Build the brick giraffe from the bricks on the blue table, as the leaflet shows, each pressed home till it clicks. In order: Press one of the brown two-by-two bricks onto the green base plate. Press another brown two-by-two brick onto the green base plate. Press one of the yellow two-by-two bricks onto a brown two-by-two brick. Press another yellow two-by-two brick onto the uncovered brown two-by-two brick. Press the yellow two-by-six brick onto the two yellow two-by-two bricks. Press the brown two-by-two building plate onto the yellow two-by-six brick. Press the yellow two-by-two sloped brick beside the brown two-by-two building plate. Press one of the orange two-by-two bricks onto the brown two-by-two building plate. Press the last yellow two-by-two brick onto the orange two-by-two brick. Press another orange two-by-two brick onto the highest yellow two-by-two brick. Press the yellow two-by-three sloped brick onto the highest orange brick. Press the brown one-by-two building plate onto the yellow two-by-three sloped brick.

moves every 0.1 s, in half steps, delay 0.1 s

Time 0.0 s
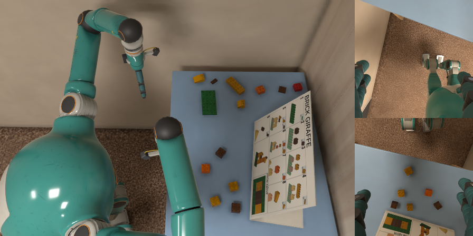C559 R485745352500600500476500597126t500425646i512574647m488574647e496705280 L456741437501600500524499403126t500575645i512426647m488426647e411720485

hold
R500494500e509508506 L500494500
R498480499e522516515 L498480499e496482499
R498466499e526512521 L498464499501500498500e494466498
R498452499501500498500e521500523 L498452499e497456497
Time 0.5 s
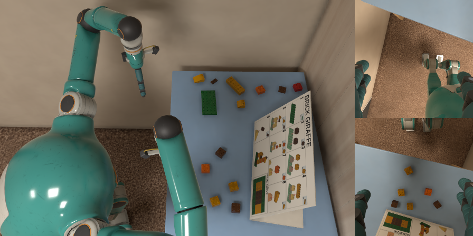C559 R485742352500600500476500597126t500425646i512574647m488574647e498707282 L456738437501600500524499403126t500575645i512426647m488426647e411718485

R500446500e514490523 L498448499e500454496
R500452500e508484518 L500452500e500456496
R500460500e505482515 L500458500e499460497
R500460500e504480512 L500458500e496460499
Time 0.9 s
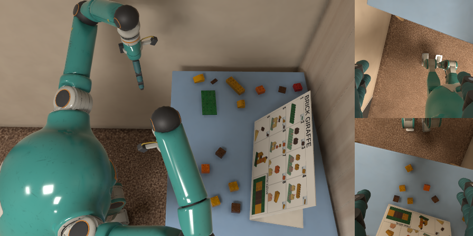C559 R485731352501600500476500597126t500425646i512574647m488574647e502705286 L455727437502600500524500403126t500575645i512426647m488426647e410708484

R502462501e504482512 L502462501e498460499
R502474501e503484508 L502474501e494462500
R502492501499500502500e501492503 L504492501499500502500e493476501
hold
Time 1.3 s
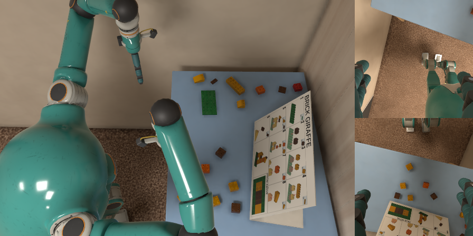C559 R485724352501600500476500597126t500425646i512574647m488574647e502701288 L456720437502600500524499403126t500575645i512426647m488426647e410699484

R502504501
hold
hold
Rt500503500i500497500m500497500 L519516490t500497500i500504500m500504500
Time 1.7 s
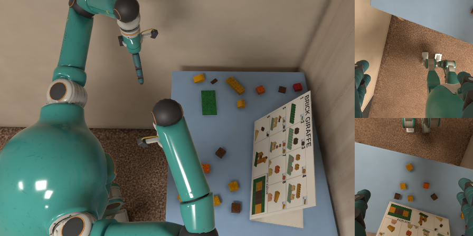C559 R485725352500600500476500597126t500425646i512574647m488574647e503701288 L456720437501600500524499403126t500575645i512426647m488426647e409698484

Rt500512500i500489500m500489500 L540534480500498500500t500488500i500512500m500512500
Ri500488500m500488500 L558550469t500488500i500512500m500512500
Rt500510499i500489499m500489499 L568558465500496500500t500490500i500511500m500511500
Rt500507499i500490499m500490499 L573564462t500493500i500511500m500511500
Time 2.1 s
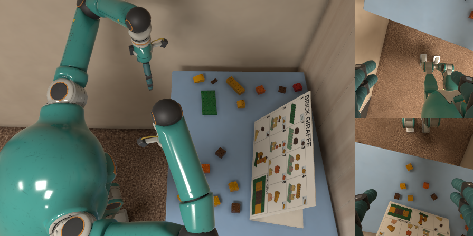C559 R485725352500600500476500597109t500436646i512562647m488562647e503701288 L466729432500600500525500403109t500564646i512438647m488438647e416699483

Rt500506500i500489500m500489500 L575564463501498498500t500494500i500511500m500511500
Rt500506500i500488500m500488500 L575564463501498498500t500495500i500511500m500511500
Rt500506500i500487500m500487500 L575564463t500494500i500511500m500511500e564514474
Rt500508500i500488500m500488500 L573564462498496499500t500493500i500511500m500511500
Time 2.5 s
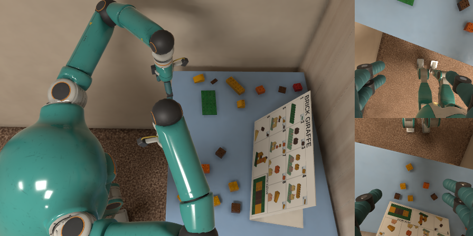C559 R485725352500600500476500597088t500444646i512549647m488549647e503701288 L482743424500600500527500404088t500556646i512451647m488451647e431703479

Rt500508500i500489500m500489500 L573562462t500492500i500511500m500511500
Rt500509500i500495500m500495500 L575562463501498498500t500491500i500505500m500505500
Rt500509500i500496500m500496500 L575564463501498498500t500491500i500505500m500505500
Rt500509500 L575564463501498498500t500491500
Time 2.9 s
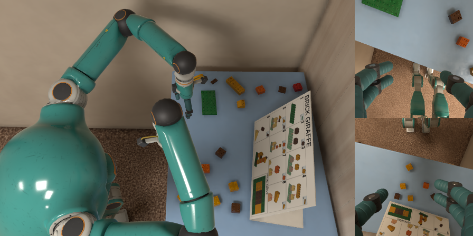C559 R485725352500600500476500597067t500454646i512538647m488538647e503701289 L498757416500600500529500404068t500547646i512461647m488461647e446707472

Rt500501500i500496500m500496500 L575564463501496498500t500496500i500501500m500501500
Rt500510499i500489499m500489499 L575564463t500494499i500508499m500508499
Rt500502500i500499500m500499500 L575564463t500497500i500501500m500501500
Rt500513498i500494499m500494499 L572564464501498498500t500493499i500505499m500505499
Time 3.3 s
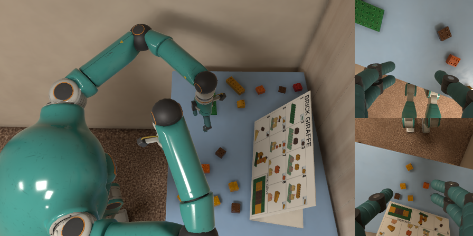C559 R485725352500600500476500597052t500462645i512531646m488531646e503701289 L515771408499600500531500405056t500539646i512466647m488466647e460715461

Rt500499500i500505500m500505500 L572566464501496498500t500499500i500497500m500497500
Rt500498500 L567564467
L559560470499498497500
L545552479
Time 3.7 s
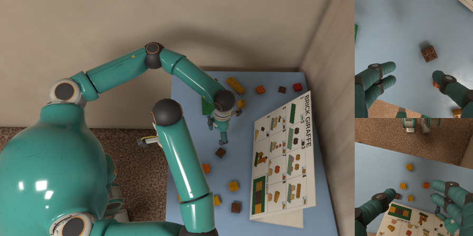C559 R485725352500600500476500597053t500464645i512534646m488534646e503701289 L530785400499600500533500406055t500537646i512465646m488465646e470724448

L531542487501498498500
L516522493501498498500
hold
hold
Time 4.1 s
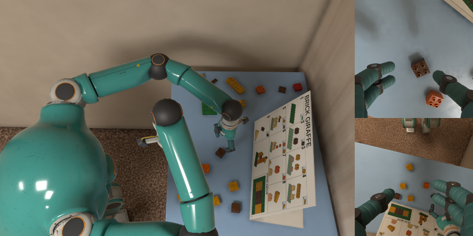C559 R485725352500600500476500597056t500463645i512535646m488535646e503701289 L535793397500600500534500406056t500537646i512464646m488464646e474729440

hold
B500500499
B500501492
B500504479
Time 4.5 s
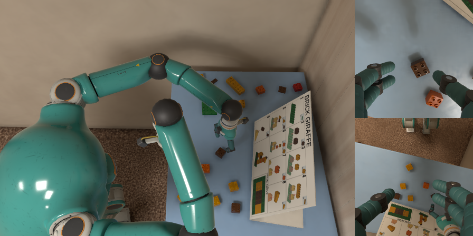C559 R485725352500600500476500597056t500463645i512535646m488535646e502701288 L535793397500600500534500406056t500537646i512464646m488464646e474729440

B500507463
B500509450
B500510440
B500511434
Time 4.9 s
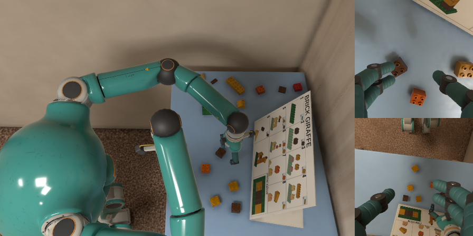C559 R484725344500600500488500599056t500463645i512535646m488535646e495701280 L540793382500600500522500403056t500537646i512464646m488464646e482729434

L500500500 B500512429
B500512430
B500511433
B500510441
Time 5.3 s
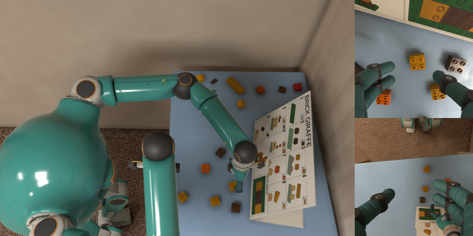C559 R480725329500600500510500600056t500463645i512535646m488535646e478701265 L543793356500600500501500400056t500537646i512464646m488464646e497729418

B500508452
B500506465
B500503479
hold
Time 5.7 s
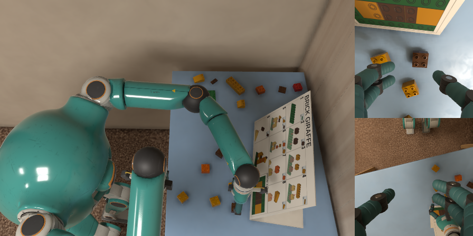C559 R476725321500600500523500597056t500463645i512535646m488535646e463701257 L541793339500600500488500401056t500537646i512464646m488464646e506729405

hold
hold
hold
hold
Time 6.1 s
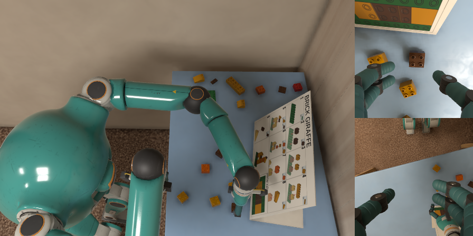C559 R476725320500600500523500597056t500463645i512535646m488535646e462701256 L541793338500600500487500401056t500537646i512464646m488464646e506729404

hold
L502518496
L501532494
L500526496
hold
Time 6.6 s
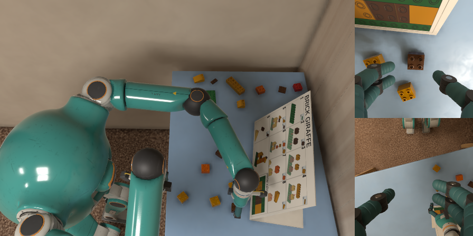C559 R476725320500600500523500597056t500463645i512535646m488535646e462701256 L542797337500600500487500401056t500537646i512464646m488464646e506731403

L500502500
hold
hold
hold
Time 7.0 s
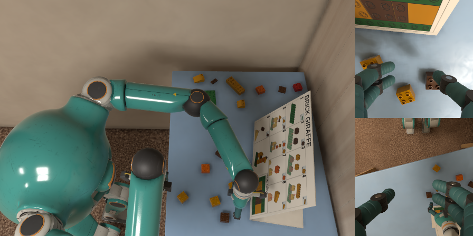C559 R476725320500600500523500597056t500463645i512535646m488535646e462701256 L542798337500600500487500401056t500537646i512464646m488464646e506732403

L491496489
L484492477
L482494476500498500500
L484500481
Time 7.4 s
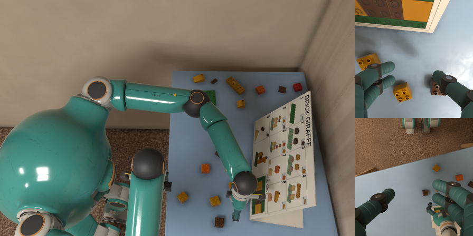C559 R476725321500600500523500597056t500463645i512535646m488535646e462701256 L540797335500600500487500401056t500537646i512464646m488464646e506731401

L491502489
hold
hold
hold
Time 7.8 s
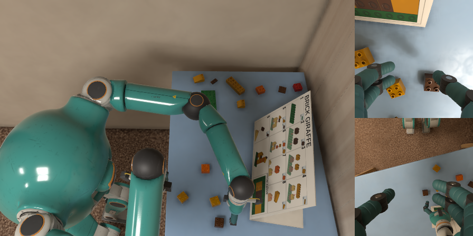C559 R476725320500600500523500597056t500463645i512535646m488535646e462701256 L538797332500600500488500401056t500537646i512464646m488464646e506731399

L485496489
L470492477500502500500
L461490468
L459492466
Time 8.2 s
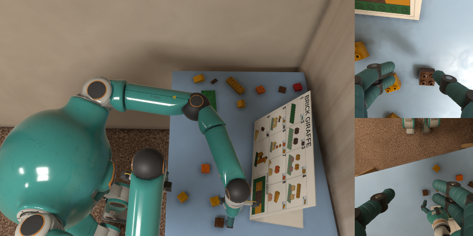C559 R476725320500600500523500597056t500463645i512535646m488535646e462701256 L533796329500600500487500401056t500537646i512464646m488464646e506731398

L465502471500502500500
L476510478
L489508491
L496502496
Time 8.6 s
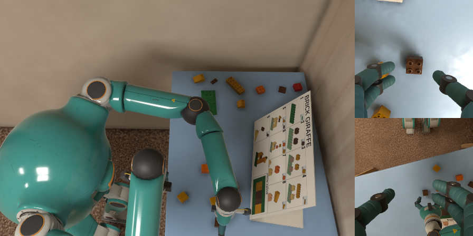C559 R476725320500600500523500597056t500463645i512535646m488535646e462701256 L527796323500600500487500401056t500537646i512464646m488464646e505731395

L498500500
hold
L500502500t500496500i500504500m500504500
L500510500t500495500i500505500m500505500
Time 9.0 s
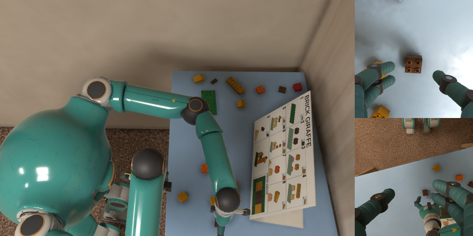C559 R476725320500600500523500597056t500463645i512535646m488535646e462701256 L526796323500600500487500401056t500537646i512464646m488464646e505731394

L500520500t500495500i500505500m500505500
L500530500t500495500i500505500m500505500
L500538500t500495500i500505500m500505500
L500534500t500495500i500505500m500505500
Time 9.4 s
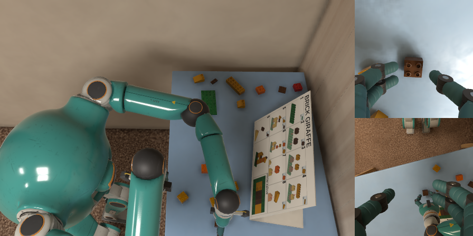C559 R476725320500600500523500597056t500463645i512535646m488535646e462701256 L526802323500600500487500401044t500531646i512470647m488470647e505733394

L500524502t500495500i500505500m500505500
L500512500t500495500i500505500m500505500
L500504500t500495500i500505500m500505500
Lt500495500i500505500m500505500
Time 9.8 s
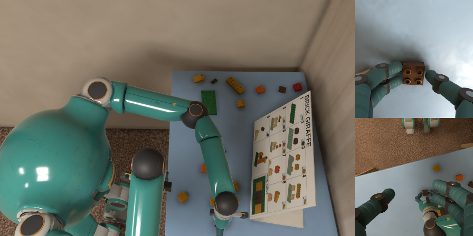C559 R476725320500600500523500597056t500463645i512535646m488535646e462701256 L526806323500600500487500401032t500525646i512476647m488476647e505736394

Lt500497500i500505500m500505500
Lt500494498i500504499m500504499
Lt500481492i500513495m500513495
Lt500471486i500521491m500521491
Lt500469484i500523490m500523490
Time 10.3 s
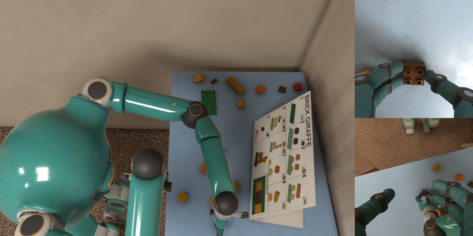C559 R476725320500600500523500597056t500463645i512535646m488535646e462701256 L527806323500600500487500401027t500522645i512478647m488478647e505736394

Li500524491m500524491
Lt500470485
L500496500
L499476506i500524490m500524490
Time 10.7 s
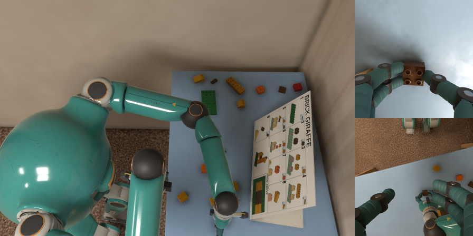C559 R476725320500600500523500597056t500463645i512535646m488535646e462701256 L527806323500600500487500401025t500521645i512479646m488479646e505736394

L500454520500498500500
L499450550500486500500
L497462579500472500500
L497474597500464502500
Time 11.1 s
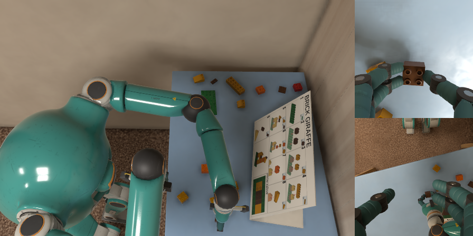C559 R476725320500600500523500597056t500463645i512535646m488535646e462701256 L526798328501600500491500400025t500521645i512479646m488479646e506732400

L496486601500464502500
L496494601500464502500
L496496601500464500500
L496498603500464500500e479482596
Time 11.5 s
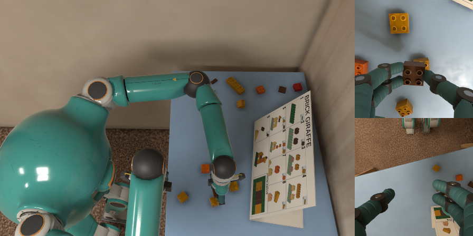C559 R476725320500600500523500597056t500463645i512535646m488535646e462701256 L526794350500600500518500402025t500521645i512479646m488479646e506728422

L496500603502464502500
L496500603502464502500
L496500603500464502500
L498500603500464500500
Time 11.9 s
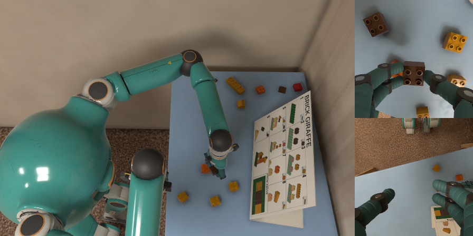C559 R476725320500600500523500597056t500463645i512535646m488535646e462701256 L525794372500600500544500410025t500521645i512479646m488479646e500725443

L498500603500466500500
L496500601500466502500
L496500601502464502500
L496500601502464500500
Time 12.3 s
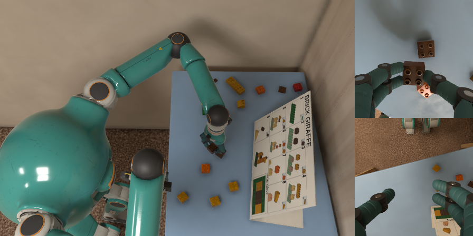C559 R476725320500600500523500597056t500463645i512535646m488535646e462701256 L524794395500600499566499425025t500521645i512479646m488479646e490723461

L496500601500464500500e439474556
L498500603500464500500
L498498601502464500500
L496500603502464502500
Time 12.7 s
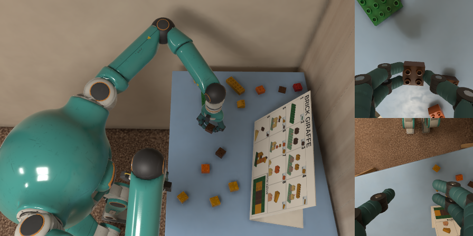C559 R476725320500600500523500597056t500463645i512535646m488535646e462701256 L523794418500600500584499446025t500521645i512479646m488479646e476718473

L498500603500464500500t500471486m500525490
L498502603500464500500
L496504601502464500500
L497508595502466500500
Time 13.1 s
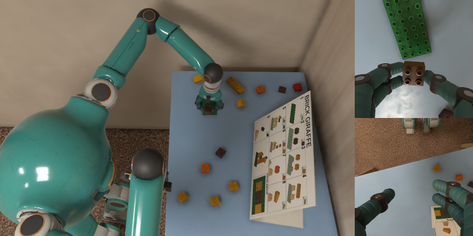C559 R476725320500600500523500597056t500463645i512535646m488535646e462701256 L523794440500600500596500471025t500521645i512479646m488479646e464714481

L498512585500466500500
L498518564500464500500
L498522544502466500500
L498514522502480500500
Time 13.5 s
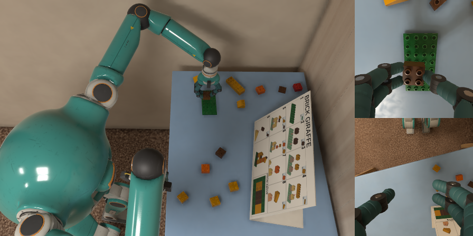C559 R476725320500600500523500597056t500463645i512535646m488535646e462701256 L522797458500600500600500498025t500521645i512479646m488479646e457712484

hold
L500500500
hold
L502502500
L506504503498504502500
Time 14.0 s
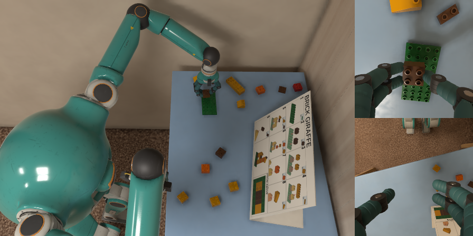C559 R476725320500600500523500597056t500463645i512535646m488535646e462701256 L522799461500600501600500507025t500521645i512479646m488479646e456712484

L513506509498508502500
L515508511498508504500
L515508511498508504500
L509510507
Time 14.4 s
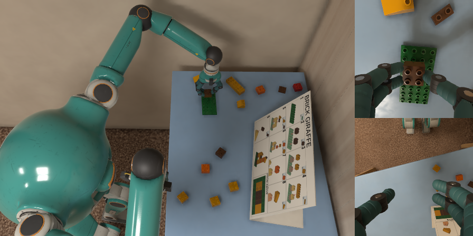C559 R476725320500600500523500597056t500463645i512535646m488535646e462701256 L524800463498600500600502503025t500521645i512479646m488479646e459714483

L502512502500502500500
L500510500
hold
hold
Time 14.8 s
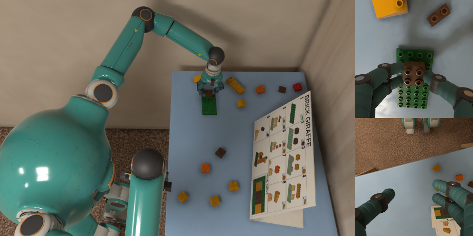C559 R476725320500600500523500597056t500463645i512535646m488535646e462701256 L525802464497600499600503500025t500521645i512479646m488479646e460715483

hold
L500502500
L500506500
L500510500
L500510500
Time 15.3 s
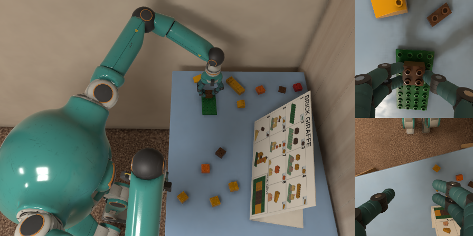C559 R476725320500600500523500597056t500463645i512535646m488535646e462701256 L525803464497600499600503500025t500521645i512479646m488479646e461715483

L500510500
L500514500
L500518500
L500522500
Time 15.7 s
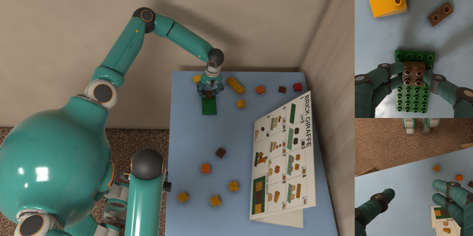C559 R476725320500600500523500597056t500463645i512535646m488535646e462701256 L525805464497600499600503500025t500521644i512479646m488479646e461715483

Lt500472487i500525490
Lt500471486i500524491m500524491
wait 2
L500512500t500484494i500513496m500513496
L500506500t500501500i500501500m500501500
L500504500t500502500i500499500m500499500
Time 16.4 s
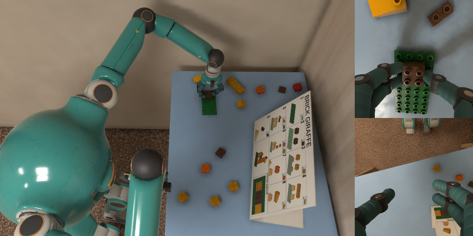C559 R476725320500600500523500597056t500463645i512535646m488535646e462701256 L525805464497600499600503500026t500521644i512478646m488478646e461716483

L500502500t500503500i500498500m500498500
Lt500503500i500497500m500497500
Lt500507500i500493500m500493500
Lt500509501
Li500496500m500496500
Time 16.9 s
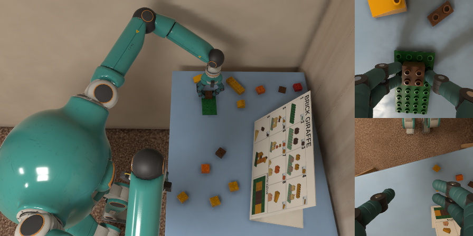C559 R476725320500600500523500597056t500463645i512535646m488535646e462701256 L525805464497600499600503500035t500525644i512474646m488474646e461716483

L500496500t500505501i500496500m500496500
L500474498t500506500i500494500m500494500
L501452490500498500500t500505500
L504454457500486500500
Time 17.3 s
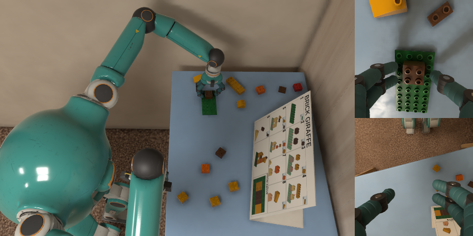C559 R476725320500600500523500597056t500463645i512535646m488535646e462701256 L525803463497600499600503500049t500534645i512468646m488468647e461715483

L508470421500474500500
L509482403500470500500
L510488399502470498500e540506478
L508492397502468498500
